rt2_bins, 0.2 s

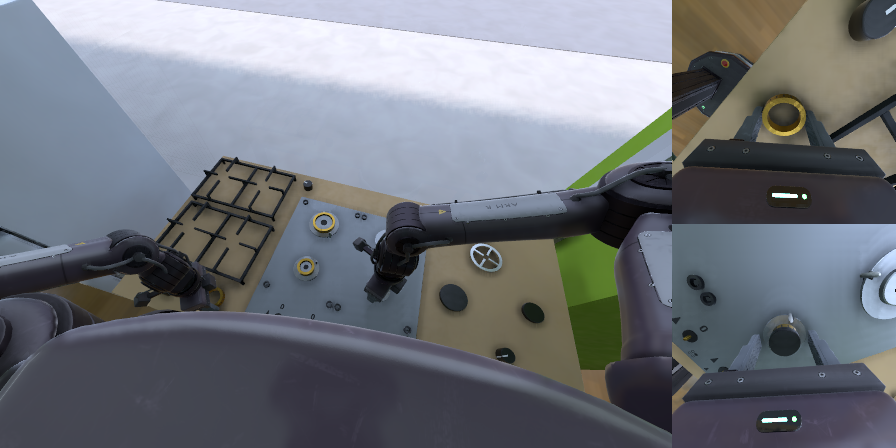R 323 -71 909, 0 0 -100, 88 -48 0, 68. L 225 385 875, 0 0 -100, 84 55 0, 59. Base. Head 10 58. Camera 122 14 1534, 52 9 -85, 17 -98 0

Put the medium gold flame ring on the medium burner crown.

0 128 128 136 128 128 128 98 128 128 136 128 128 128 130 128 128 128 128 128
